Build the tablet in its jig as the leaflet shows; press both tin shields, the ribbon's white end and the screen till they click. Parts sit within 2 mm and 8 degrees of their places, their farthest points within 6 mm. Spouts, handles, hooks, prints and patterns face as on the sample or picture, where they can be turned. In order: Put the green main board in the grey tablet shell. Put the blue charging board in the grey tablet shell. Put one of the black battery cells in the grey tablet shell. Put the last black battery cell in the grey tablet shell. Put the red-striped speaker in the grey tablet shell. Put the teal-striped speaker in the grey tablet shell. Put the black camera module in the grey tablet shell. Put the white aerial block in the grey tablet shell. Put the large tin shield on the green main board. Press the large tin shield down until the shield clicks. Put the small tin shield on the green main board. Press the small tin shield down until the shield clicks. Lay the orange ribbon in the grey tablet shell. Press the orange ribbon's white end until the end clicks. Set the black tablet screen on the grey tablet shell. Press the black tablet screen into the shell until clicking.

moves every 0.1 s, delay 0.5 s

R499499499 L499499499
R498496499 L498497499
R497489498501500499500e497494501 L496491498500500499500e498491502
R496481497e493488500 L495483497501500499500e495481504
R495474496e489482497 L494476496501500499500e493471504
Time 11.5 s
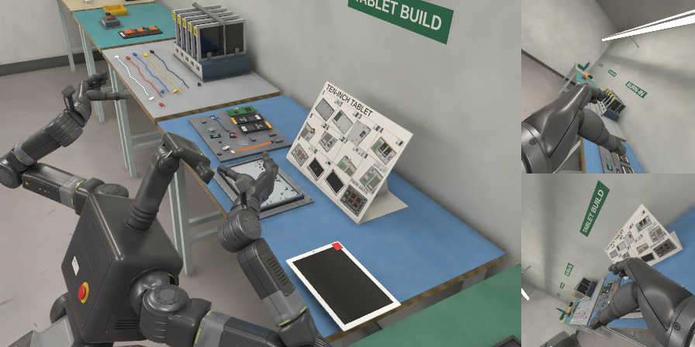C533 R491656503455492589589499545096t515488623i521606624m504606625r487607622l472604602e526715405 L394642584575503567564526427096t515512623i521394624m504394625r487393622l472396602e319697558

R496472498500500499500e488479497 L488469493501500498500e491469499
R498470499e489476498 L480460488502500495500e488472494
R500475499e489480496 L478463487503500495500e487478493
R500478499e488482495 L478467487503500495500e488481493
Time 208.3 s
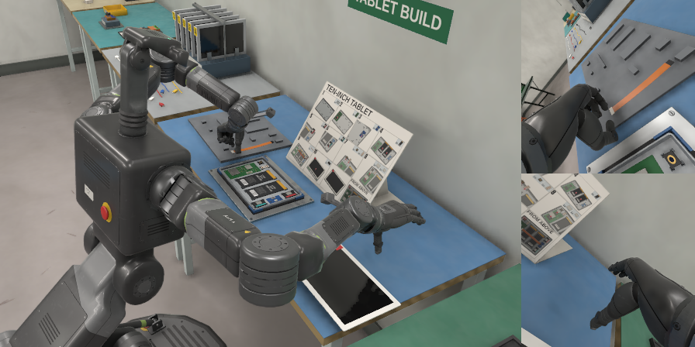C533 R582694482537591520572458555096t515488623i521606624m504606625r487607622l472604602e503641396 L478713614494600497541500409012t518472606i518434608m506457574r491459566l478461559e424638623

hold
hold
hold
L498499501
hold
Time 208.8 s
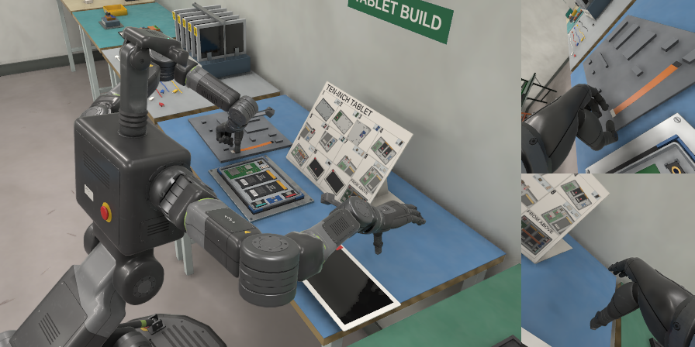C533 R582694482537591520572458555096t515488623i521606624m504606625r487607622l472604602e503641396 L477713615494600497542500409012t518472606i518434608m506457574r491459566l478461559e424637623

hold
L499499500
hold
L499500501
L499502503
L499505506
L498508506
L498509505
L499508502
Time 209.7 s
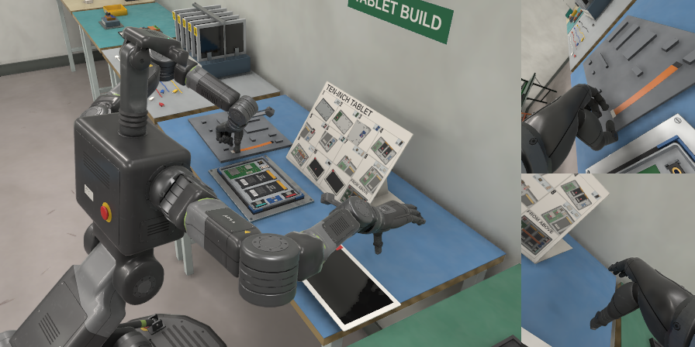C533 R582694482537591520572458555096t515488623i521606624m504606625r487607622l472604602e503641396 L477713615494600497542500409012t518472606i518434608m506457574r491459566l478461559e424637623

L499505501
L499503500
L499502500
hold
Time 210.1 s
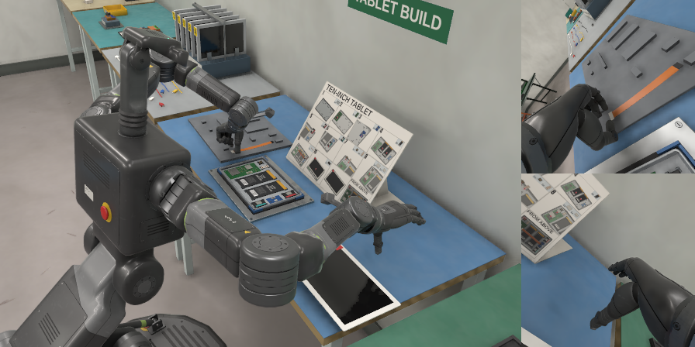C533 R582694482537591520572458555096t515488623i521606624m504606625r487607622l472604602e503641396 L477716617493600497542500409012t518472606i518434608m506457574r491459566l478461559e423639623

hold
hold
Lt500495500i501505500
hold
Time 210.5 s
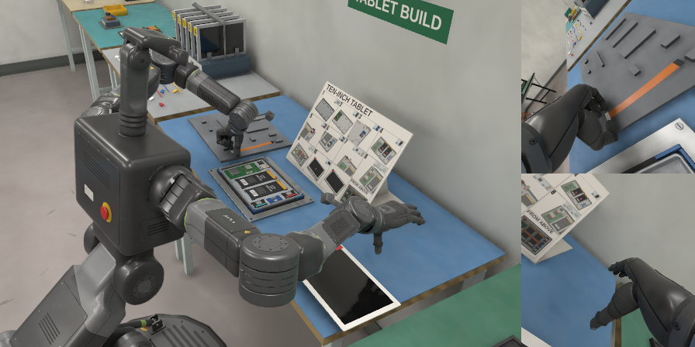C533 R582694482537591520572458555096t515488623i521606624m504606625r487607622l472604602e503641396 L477718617493600497542500409012t518472606i518434608m506457574r491459566l478461559e424640623

Li500505500
Lt500498500i500505500
Lt500503500i500501500
L498500500t500500499i500502499m500500498r500500499l500499499
Lt500498498i500503498m500500497r500500497l501500497
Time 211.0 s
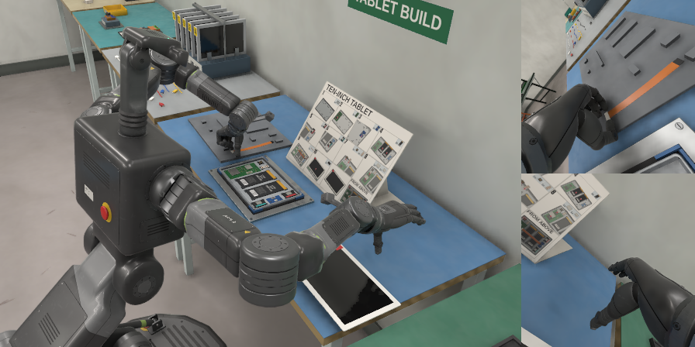C533 R582694482537591520572458555096t515488623i521606624m504606625r487607622l472604602e503641396 L477718617494600497542500409007t518469606i518438608m506457574r491459566l478461559e424641623

Lt501496498i501504498m500500497l501499497
L499500500m500500497r499500497
Lt500497499m500500497r499500497l500500498
Lm500500497l500500498
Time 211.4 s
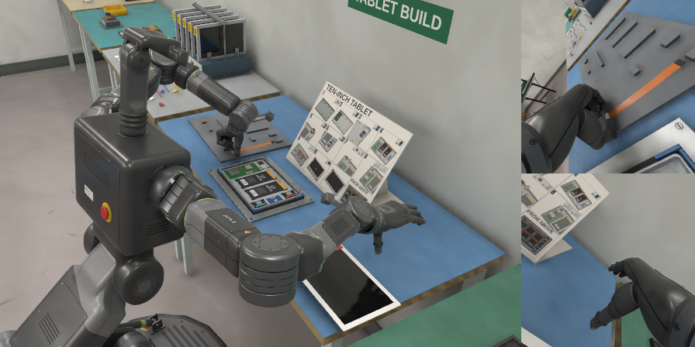C533 R582694482537591520572458555096t515488623i521606624m504606625r487607622l472604602e503641396 L477718617494600497542500409006t517469606i518440608m506457574r491459566l478461559e424641623

L499501500i500504499m500500497r500500497l500500498
hold
L499500500m500500497r500499498l500499498
hold
